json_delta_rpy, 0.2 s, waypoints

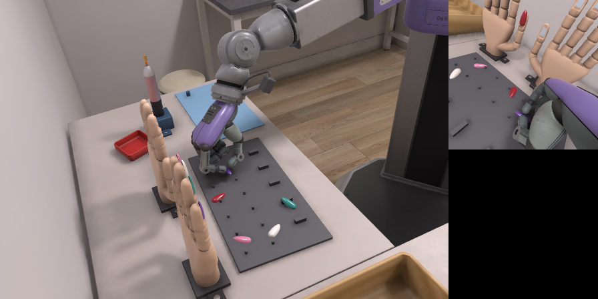R 668 -303 816, 4 27 -96, 91 -40 -7, 0, tips 18 37 104, 19 57 103, 7 33 78, -9 30 70, -18 31 63. Base. Camera 1126 35 1312, -64 -47 -61, -52 85 -11

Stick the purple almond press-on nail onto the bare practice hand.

{"arm": {"position": {"x": 2.6, "y": -3.1, "z": 8.7}, "rotation": {"roll": 0.6, "pitch": -3.9, "yaw": -4.3}, "thumb": {"thumb_x": -0.1, "thumb_y": 1.3, "thumb_z": -0.6}, "index": {"index_x": 0.1, "index_y": -2.8, "index_z": -2.1}, "middle": {"middle_x": 0.0, "middle_y": 0.0, "middle_z": 0.1}, "ring": {"ring_x": -0.3, "ring_y": -0.1, "ring_z": -0.8}, "little": {"little_x": 0.7, "little_y": 0.3, "little_z": 0.7}}, "base": {"forward": 0.2, "left": 0.1, "turn_left": 0.0}}
